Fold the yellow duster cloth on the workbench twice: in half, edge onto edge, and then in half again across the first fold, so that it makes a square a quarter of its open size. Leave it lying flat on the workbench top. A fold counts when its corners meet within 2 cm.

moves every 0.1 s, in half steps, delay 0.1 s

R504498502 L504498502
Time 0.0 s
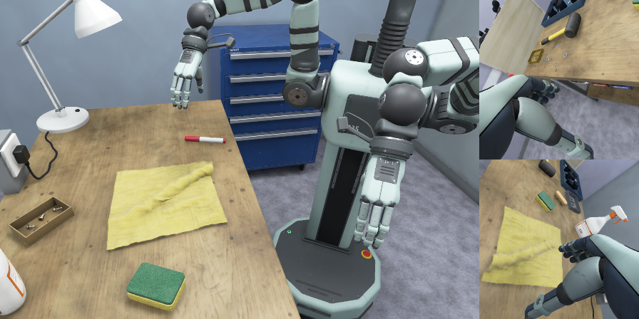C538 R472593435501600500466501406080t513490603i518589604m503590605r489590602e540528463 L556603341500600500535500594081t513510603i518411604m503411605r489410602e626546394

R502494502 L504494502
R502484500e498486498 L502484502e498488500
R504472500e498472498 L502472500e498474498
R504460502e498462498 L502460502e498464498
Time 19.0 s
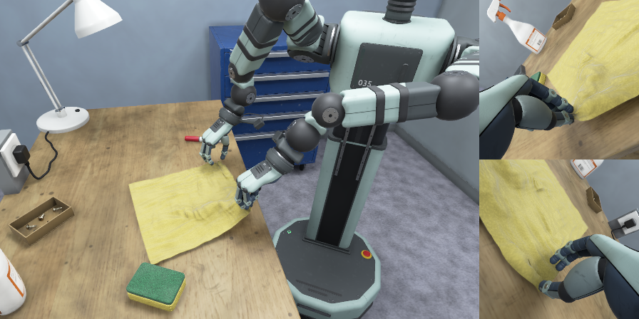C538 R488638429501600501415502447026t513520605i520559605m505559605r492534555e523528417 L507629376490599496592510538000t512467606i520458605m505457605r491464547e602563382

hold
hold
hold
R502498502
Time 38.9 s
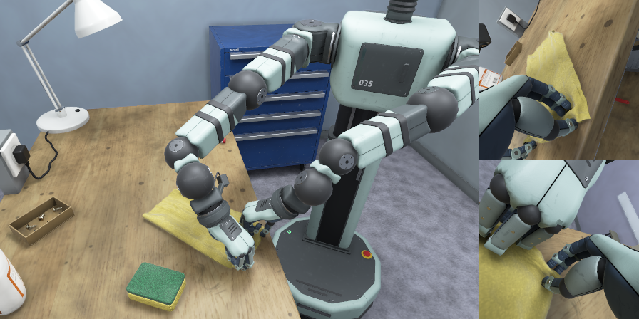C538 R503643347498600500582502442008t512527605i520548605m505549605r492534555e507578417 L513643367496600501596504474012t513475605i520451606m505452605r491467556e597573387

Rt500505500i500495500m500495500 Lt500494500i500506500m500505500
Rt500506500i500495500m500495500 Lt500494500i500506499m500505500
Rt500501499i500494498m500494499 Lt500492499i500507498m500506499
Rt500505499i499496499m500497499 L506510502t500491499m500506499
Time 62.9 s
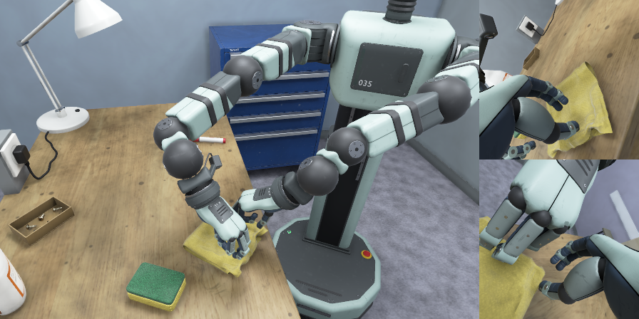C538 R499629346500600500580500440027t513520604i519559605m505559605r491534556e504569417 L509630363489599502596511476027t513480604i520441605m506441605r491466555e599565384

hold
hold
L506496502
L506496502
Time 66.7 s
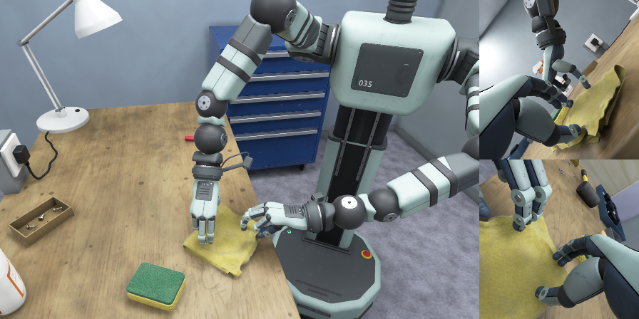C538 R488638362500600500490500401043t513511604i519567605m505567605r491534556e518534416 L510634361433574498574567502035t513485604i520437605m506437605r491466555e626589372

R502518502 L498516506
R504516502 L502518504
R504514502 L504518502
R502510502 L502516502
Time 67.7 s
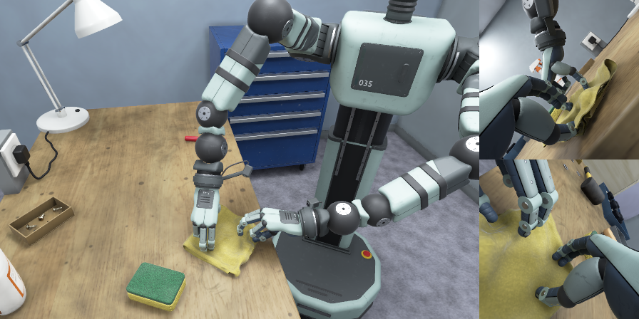C538 R488643362499600500489500401043t513511604i520567606m505567605r491534556e517538415 L509639361433574498574567502031t513481604i520437605m506437605r491466555e623592375

Ri500501500 L502504508t500508501
Rt500499500 L501504512t500509501
R502504502 L503504514t501509501
L503506512t502510501
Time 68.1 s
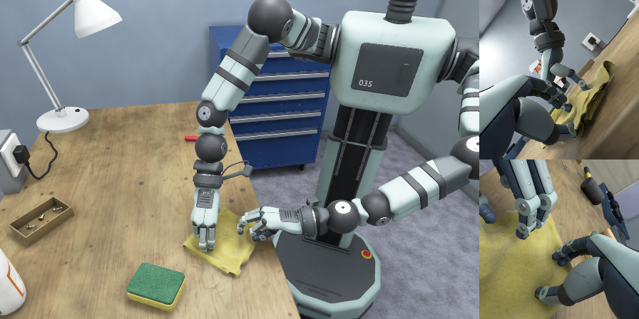C538 R488643362500600500489500401043t513511605i520567606m505567605r491534556e517538415 L509639362433574498574567502032t511481604i520437605m506437605r491466555e623592375

Rm500501500 L503506512
L501506510t502510501
L502506506t503511501
Ri500502499 Lt503511501
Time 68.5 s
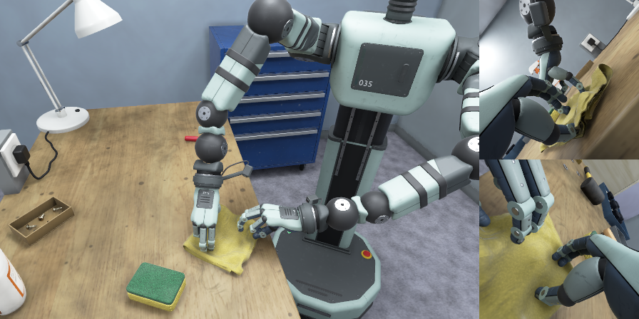C538 R488643362500600500489500401044t513511605i520567606m505567605r491534556e517538415 L509639364433574497574567502032t511482604i520437605m506437605r491466555e623592374

Lt504511501
Rt499498499i500504499m500503500 Lt504512501
Rt499494499i500507500m500507500 L502506500
Rt500489500i500508501m500512500 L502506494t504512500
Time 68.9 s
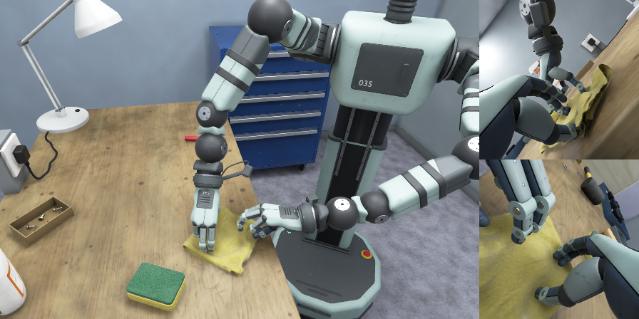C538 R488643362500600500489500401046t512511604i520570605m505568605r491534556e517538415 L509639364433574497574568502033t512483605i520437605m506437605r491466555e623592374

Rt500484499i500510500m499516499 L503508490
R502498502t500481499i500513500m499519499 L503506490t502512500
R502478502500494500500t501480496i500515498m499519498 L506498492t499512500e504504500
R502456502500488500500t501483494i500514496m500516498 L508488494t497512500e510500497
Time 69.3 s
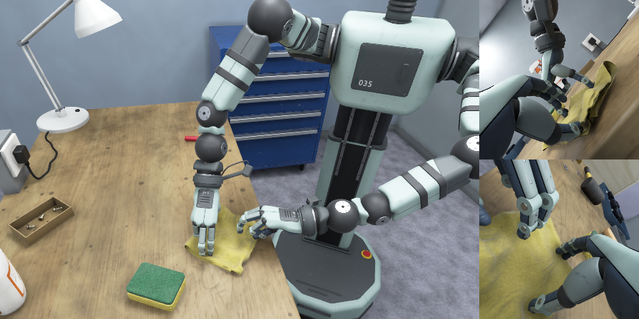C538 R488643362500600500490500401080t512493604i520584605m505587605r491534556e517538415 L509638362433574498574567502035t517485604i520437605m506437605r491466555e623592374

R502450502500478500500t501497499i500504499m501502501 L510484497t496510500
R504460504500468500500t500504502i500499501m501495502 L510482497t496506500
R506476504500464500500t501506503 L508484498t497501500
R506490504500464500500t500504501i500497501 L506488500500498500500t499493500
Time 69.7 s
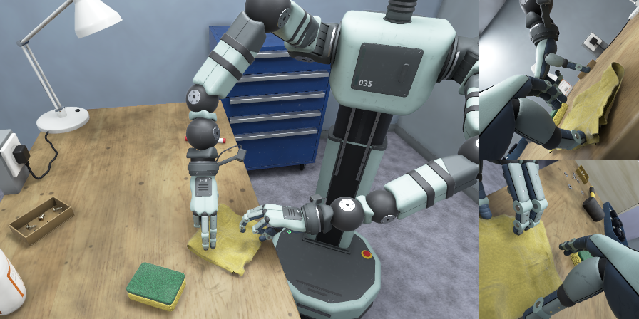C538 R488634362500600500509500400080t513487602i520591604m505592605r491534556e516534418 L510635361433574498574567502045t513495604i520437605m506437605r491466555e625591373

R508498506502464500500 L506494500500496500500t500491500
R508498508502464500500m500499500 L506494498500496500500t500492500
R510496509500464500500 L506494498500496500500
R512496509500464500500 L506496502500494502500
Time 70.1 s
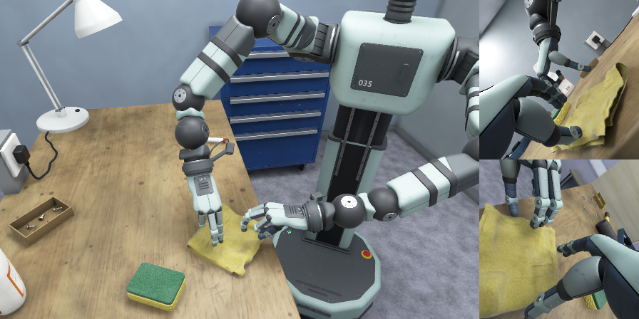C538 R489633364500600500535500407080t513489603i520586605m505590605r491534556e512537419 L511634360433574496574567504037t512486605i520437605m506437605r491466555e626590372

R512498509500464500500 L506496502500494502500
R513498511500464500500 L506496502500494500500t500499500
R513498511500464500500 L504496500500494500500
R512498509500464500500 L504498500500496500500
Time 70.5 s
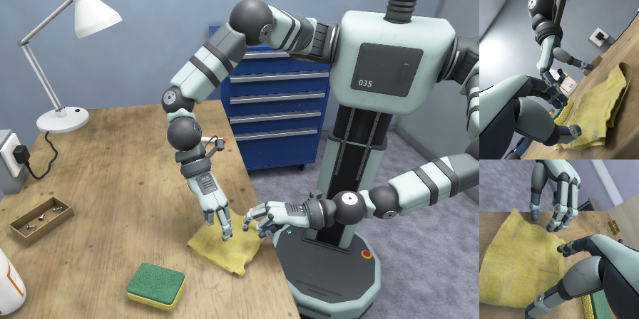C538 R491633365500600500560500420080t513489603i520586605m505590605r491534556e508541419 L512634360433574493574567508036t512485605i520437605m506437605r491466555e628590372

R512498509500464500500 L506498500500496500500
R514500509500464500500 L506498500500494500500
R514498509500464500500
R514498509502464500500 L504498502500496500500
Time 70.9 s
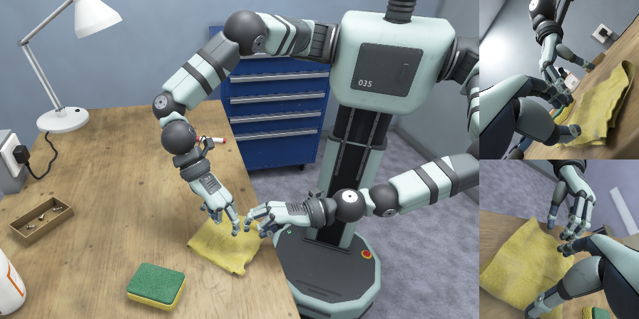C538 R493633367500600500579500439080t513489603i520587605m505590605r491534556e505546420 L512634360434574491573567510035t512485605i520437605m506437605r491466555e628590371

R514500509502464502500 L504498500500496500500
R514500509500464502500e480538507 L504500502500496500500
R516500509500462502500e481534509 L504498500498496500500
R516500509502462502500m502503499e488534507 L504498500498496500500i500496501
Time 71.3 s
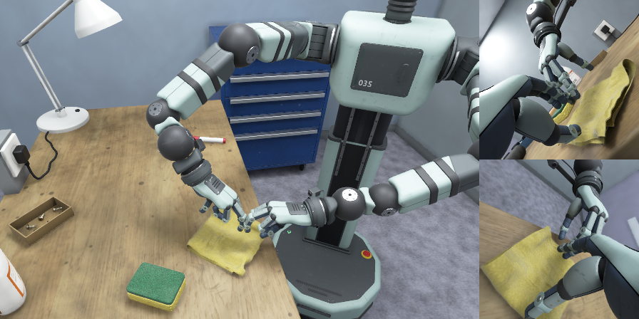C538 R494633368499600500593501463080t513489603i520587605m504586606r491534556e502553420 L513634360434574489573567513033t512485605i520441604m506437605r491466555e629590371

R517500509502464504500m502505498e490528501 L502496500500496502500i500493502
R518500507500464504500m501506498e500522498 L502498504500496500500i501493501
R517500509500464504500 L504498502500496500500
R517502511502464506500m500500501 L504498500500496500500i500501500
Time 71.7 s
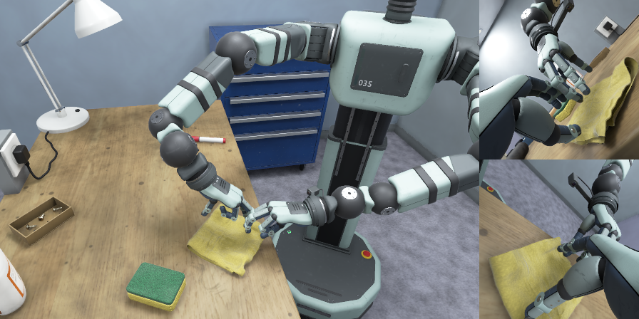C538 R497634369496600500599503490080t513489603i520587605m506591604r491534556e501558421 L513634360434574487573567514036t512485605i520435606m506437605r491466555e629590371

R517502509502464506500 L504498500500496500500
R518502507500464506500m500498501 L504498502500496500500
R517502509500464506500 L504498502500496500500
R517502511500464506500e515496487 L504498502500496502500
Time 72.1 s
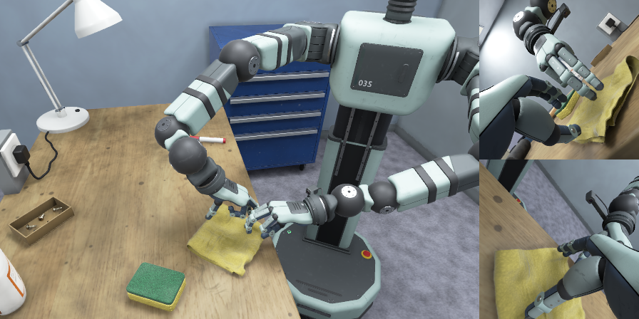C538 R499634370492600498598508517080t513489603i520587605m506590605r491534556e503561419 L513634359435574485573567517035t512485605i520437606m506437605r491466555e629590371

R517504511498464506500e523486483 L504498500500496502500
R517502509498466506500e523488483 L506500500500496500500
R512500507500480504500
R506500504500494502500
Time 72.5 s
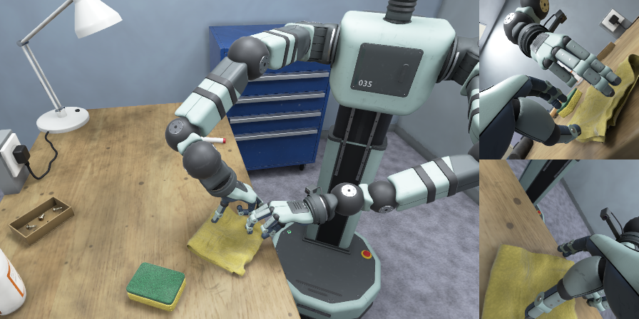C538 R502635371489599495590512541080t513489603i520587605m506590605r491534556e507558415 L514634359435574483572567519035t512485605i520437606m506437605r491466555e630591371

hold
R504498504
hold
R506498504 L502498502
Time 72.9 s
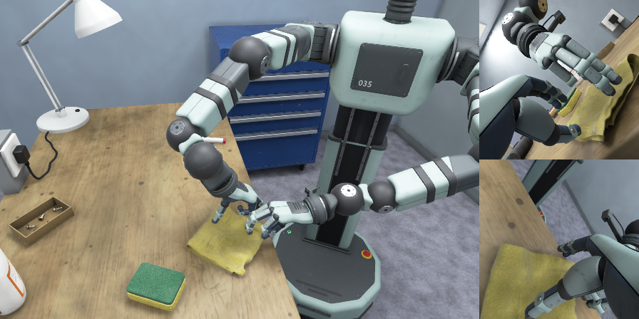C538 R502636372489599495590512542080t513489603i520588605m506590605r491534556e508558415 L513634359435574483572567519035t512485605i520437606m506437605r491466555e630591371

R505508512498500504500 L501502510
R501514518496500508500 L499508518
R497514514496500508500e519488489 L499512518
R496514506e506498496 L501516512
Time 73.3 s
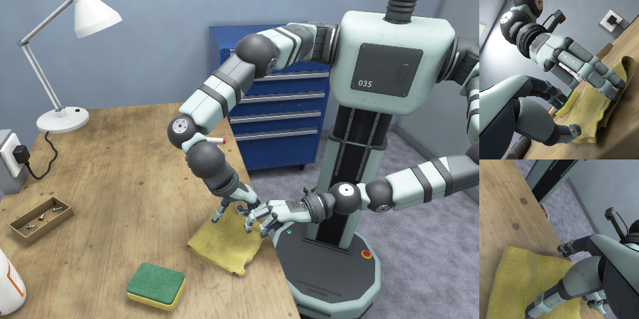C538 R501638373486599493590516541080t513489603i520588605m506590605r491534556e511556413 L513635362435574483572567519035t512485605i520437606m506437605r491466555e629592372

R496510500500500502500e490518503 L502518506
R494502494e484524507 L502514502
R493500490e479526511 L502510500
R495498490e484528507 L504508502
